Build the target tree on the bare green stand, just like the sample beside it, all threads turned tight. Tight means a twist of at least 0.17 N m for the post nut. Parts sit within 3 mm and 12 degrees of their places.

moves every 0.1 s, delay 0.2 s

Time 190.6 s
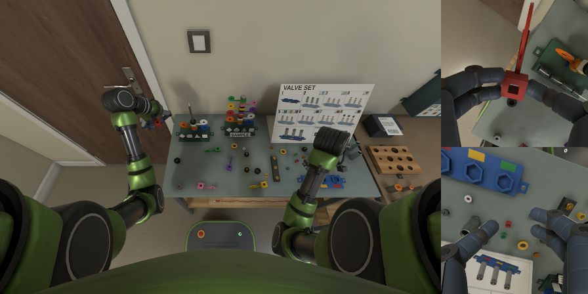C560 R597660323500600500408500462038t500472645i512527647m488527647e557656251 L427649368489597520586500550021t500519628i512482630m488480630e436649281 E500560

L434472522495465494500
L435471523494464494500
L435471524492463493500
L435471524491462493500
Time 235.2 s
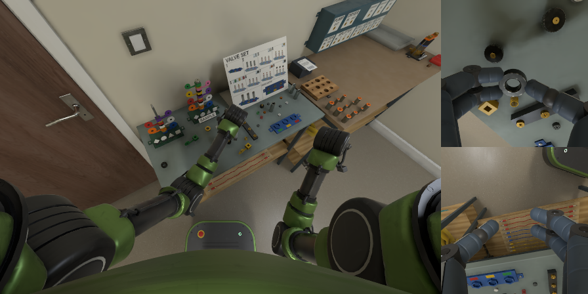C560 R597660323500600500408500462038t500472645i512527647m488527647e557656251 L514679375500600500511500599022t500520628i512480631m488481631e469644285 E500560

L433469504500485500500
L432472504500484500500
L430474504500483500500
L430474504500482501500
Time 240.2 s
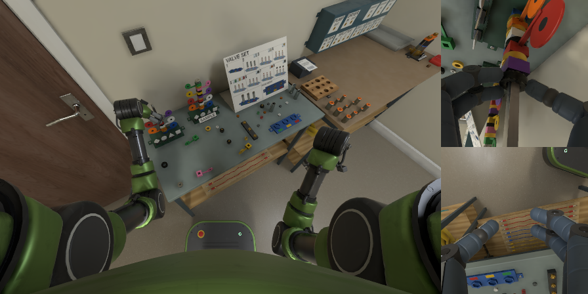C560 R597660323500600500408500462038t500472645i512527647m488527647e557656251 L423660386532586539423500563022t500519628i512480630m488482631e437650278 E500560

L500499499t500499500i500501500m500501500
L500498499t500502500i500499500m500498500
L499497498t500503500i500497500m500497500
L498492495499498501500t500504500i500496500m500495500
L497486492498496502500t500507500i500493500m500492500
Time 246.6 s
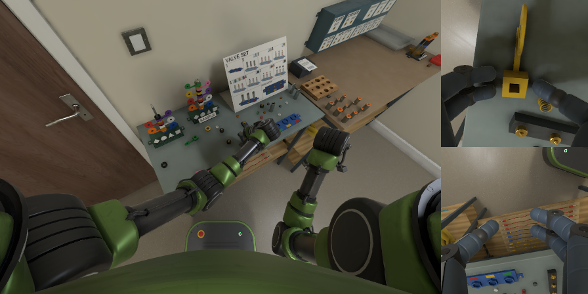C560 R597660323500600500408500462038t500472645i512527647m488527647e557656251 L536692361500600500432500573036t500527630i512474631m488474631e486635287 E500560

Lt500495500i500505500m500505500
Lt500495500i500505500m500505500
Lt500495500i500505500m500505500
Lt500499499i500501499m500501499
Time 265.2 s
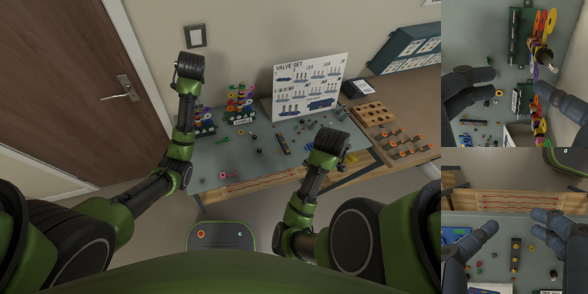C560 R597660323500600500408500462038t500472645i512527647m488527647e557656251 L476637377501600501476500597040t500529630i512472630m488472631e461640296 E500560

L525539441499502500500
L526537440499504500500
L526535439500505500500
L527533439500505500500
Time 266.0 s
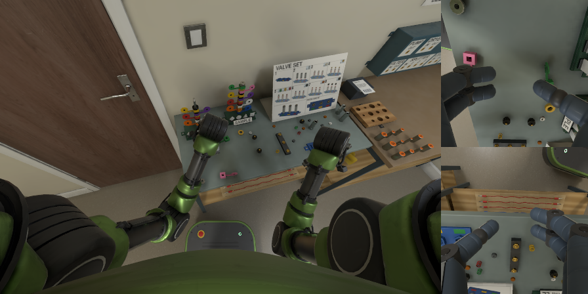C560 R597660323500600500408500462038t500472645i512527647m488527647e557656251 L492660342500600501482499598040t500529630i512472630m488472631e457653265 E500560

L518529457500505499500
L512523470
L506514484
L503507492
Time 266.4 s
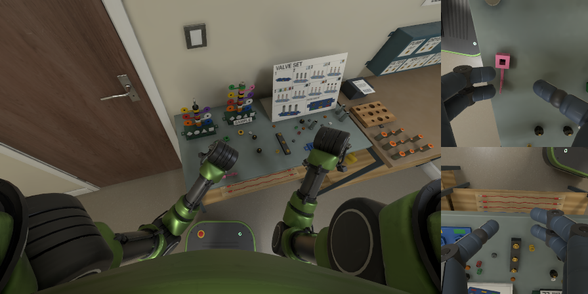C560 R597660323500600500408500462038t500472645i512527647m488527647e557656252 L500671325500600500490500599040t500529630i512472630m488472631e450656252 E500560

hold
hold
hold
L499500499
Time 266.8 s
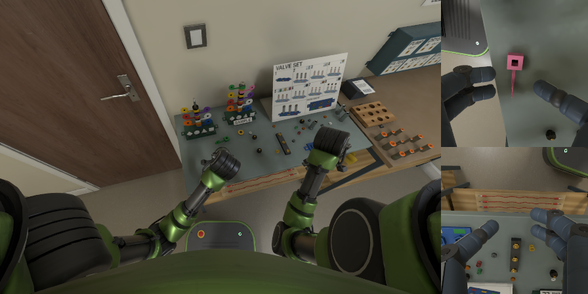C560 R597660323500600500408500462038t500472645i512527647m488527647e557656252 L502675321501600500491500600040t500529630i512472630m488472631e448656249 E500560

L499502499
L499506500
L500515500500500501500
L500525500
L500533499
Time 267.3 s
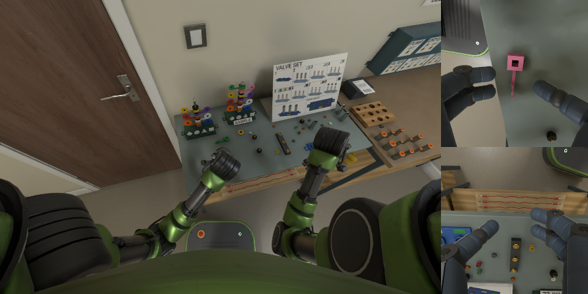C560 R597660323500600500408500462038t500472645i512527647m488527647e557656252 L502677321500600500491500600040t500529630i512472630m488472631e447656248 E500560

L500537499
L500535499
L500528499
L499518499
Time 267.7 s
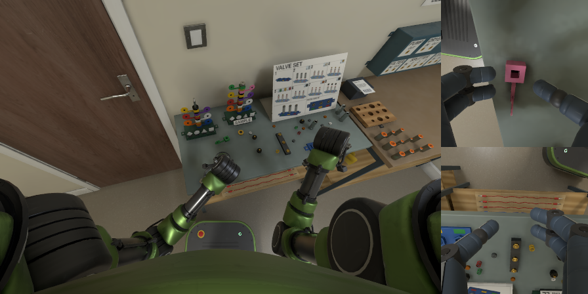C560 R597660323500600500408500462038t500472645i512527647m488527647e557656252 L502686321500600500491500600040t500529630i512472630m488472631e445656246 E500560

hold
hold
hold
hold
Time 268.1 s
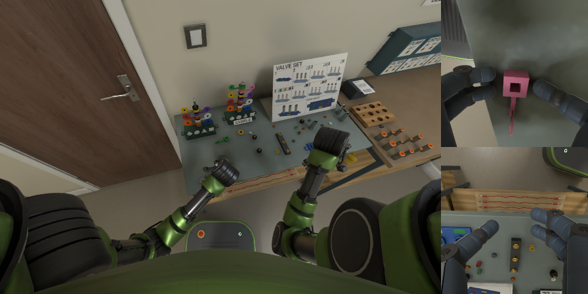C560 R597660323500600500408500462038t500472645i512527647m488527647e557656252 L502692321500600500491500600040t500529630i512472630m488472631e444656245 E500560

Lt500496500i500504500m500504500
Lt500495500i500505500m500505500
Lt500495500m500505500
Lt500495500i500505500m500505500
Lt500495500i500505500m500505500
Lt500495500i500505500m500505500
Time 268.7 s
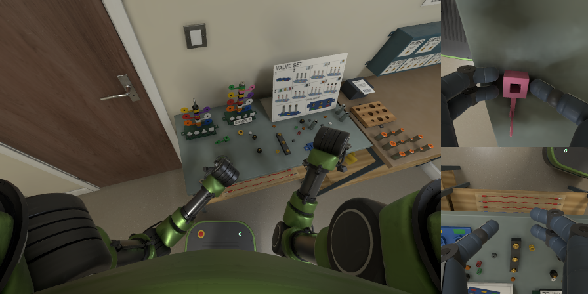C560 R597660323500600500408500462038t500472645i512527647m488527647e557656252 L502693321500600500491500600032t500525630i512476630m488476631e444656245 E500560

Lt500495500i500505500m500505500
Lt500499500i500501500m500501500
Lt500496498i500502499m500502499
Lt500492495i500505497m500505497
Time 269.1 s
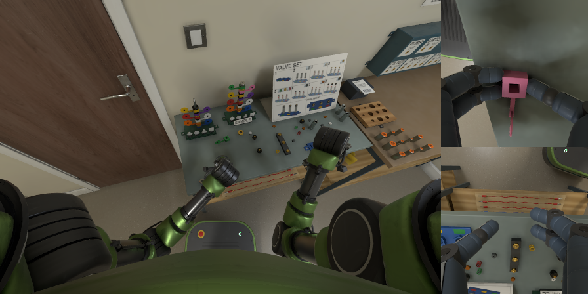C560 R597660323500600500408500462038t500472645i512527647m488527647e557656252 L502692321500600500491500600023t500520630i512480631m488481631e444656245 E500560

L500499500t500490493i500507496m500507496
L500493500t500491495
L499484501t500491496i500508497m500508497
L496470507500498500500
L493458514500497500500
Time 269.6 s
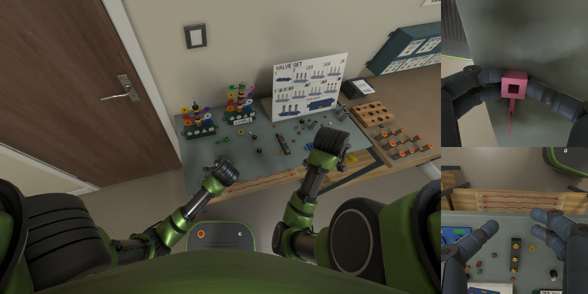C560 R597660323500600500408500462038t500472645i512527647m488527647e557656252 L502692321500600500491500600021t500519628i512481630m488481630e444656245 E500560

L489450525500495500500
L484449534500494500500
L480452542500494500500
L477456547500493500500
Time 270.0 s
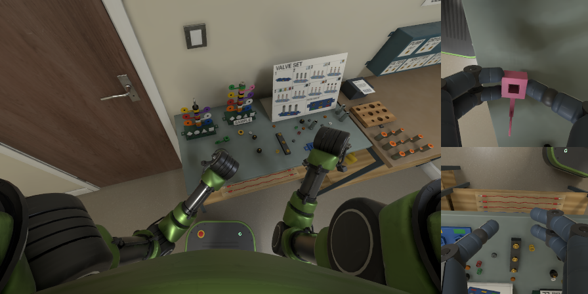C560 R597660323500600500408500462038t500472645i512527647m488527647e557656252 L501681325500600500488500599021t500519629i512481630m488481631e448656249 E500560

L476459550500494500500
L475461551500494501500
L475462552500495501500
L475462552501495501500
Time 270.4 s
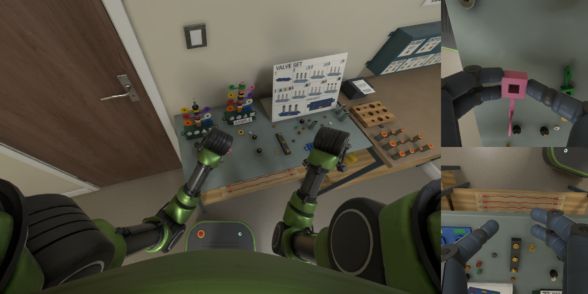C560 R597660323500600500408500462038t500472645i512527647m488527647e557656251 L494666340500600500481501598021t500519629i512481630m488481631e455654261 E500560

L475463553501496500500
L475463553501496500500
L475463553
L474462552
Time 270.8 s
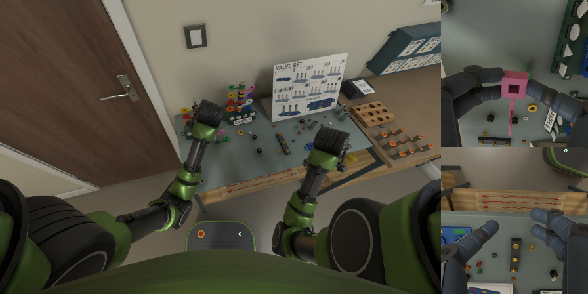C560 R597660323500600500408500462038t500472645i512527647m488527647e557656251 L486654357500600499476500597021t500519629i512481630m488481631e460649277 E500560

L475463552501498500500
L475464552
L475467552501500500500
L476472549
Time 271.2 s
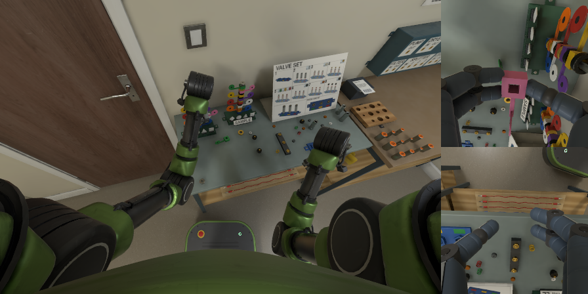C560 R597660323500600500408500462038t500472645i512527647m488527647e557656251 L478643374500600499473501596021t500519629i512481630m488481631e461641294 E500560

L481483538
L487494526500501500500
L492500513
L496501505
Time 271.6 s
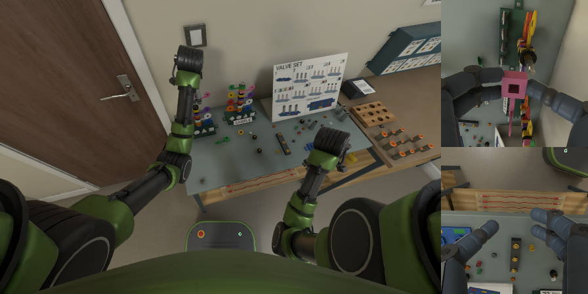C560 R597660322500600500408500462038t500472645i512527647m488527647e557656251 L471634390500600500473500596021t500519629i512481630m488481631e460631307 E500560

hold
L499500500501500500500
hold
L500499499
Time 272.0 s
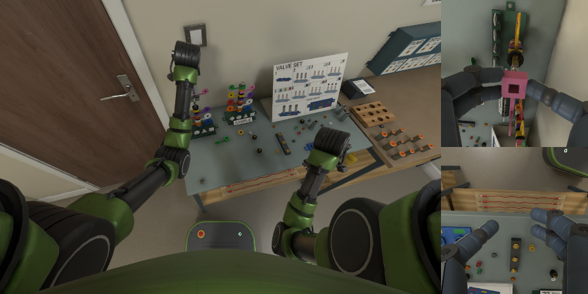C560 R597660322500600500408500462038t500472645i512527647m488527647e557656251 L469634394500600499474501596021t500519629i512481630m488481631e459630309 E500560

L500500499
L499503498501500499500
L498508498t500492497m500508496
L498515498
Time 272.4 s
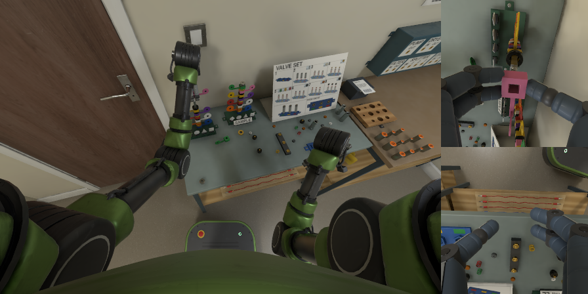C560 R597660322500600500408500462038t500472645i512527647m488527647e557656251 L469634394499600500474500596021t500519629i512481630m488481631e459630309 E500560

L499520499
L499523500500498500500
L500525499500497500500
L500526499500496500500
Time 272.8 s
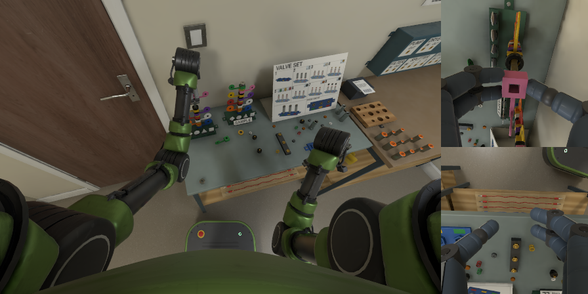C560 R597660322500600500408500462038t500472645i512527647m488527647e557656251 L469640394500600500473500596021t500519629i512481630m488481630e458632307 E500560

L500525499500496500500
L499522499500496500500
L499516499
hold
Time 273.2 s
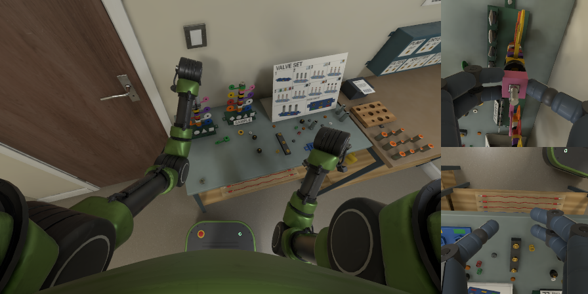C560 R597660323500600500408500462038t500472645i512527647m488527647e557656251 L469648394500600500469500595021t500519629i512481630m488482630e458634304 E500560

hold
hold
hold
Lt500493497i500506498m500506498
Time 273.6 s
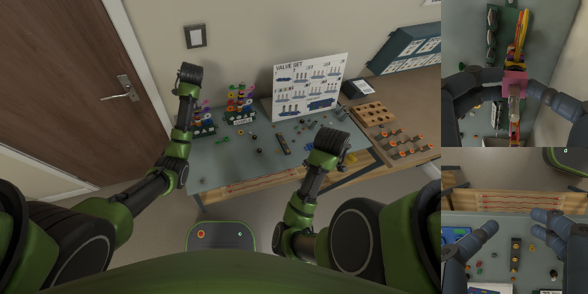C560 R597660323500600500408500462038t500472645i512527647m488527647e557656251 L469651394500600500468500595021t500519629i512481630m488481630e457636303 E500560

L500498499t500498499i500502499m500502499
Lt500501500i500499500m500499500
L500495499t500502500i500498500m500498500
L500489499t500503500i500497500m500497500
L502481499t500504500i500496500m500496500
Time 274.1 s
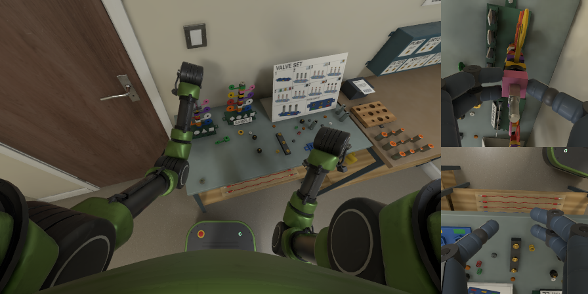C560 R597660323500600500408500462038t500472645i512527647m488527647e557656251 L469651394500600500468500595023t500521630i512480630m488480631e458636303 E500560

L512469498500502500500t500509500i500491500m500491500
L525462496500505500500i500493500
L543470493500508500500
L557486492500511500500i500498500m500498500
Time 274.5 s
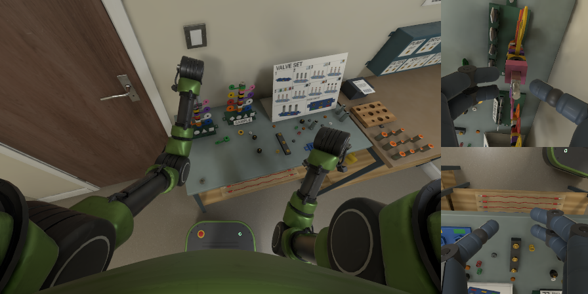C560 R597660323500600500408500462038t500472645i512527647m488527647e557656251 L471644394500600500469500595036t500527630i512474631m488474631e459634305 E500560

L565505491500512500500
L568517490500510500500
L567526490500503499500
L565530489500494499500
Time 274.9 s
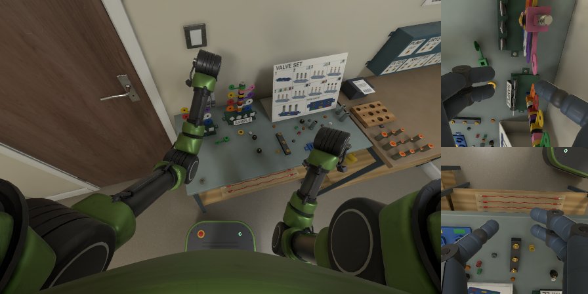C560 R597660323500600500408500462038t500472645i512527647m488527647e557656251 L488640392500600500480500598043t500531630i512471631m488471631e466631306 E500560

L558531489501485499500
L550530489501479500500
L541528490501476500500
L533526491500475500500
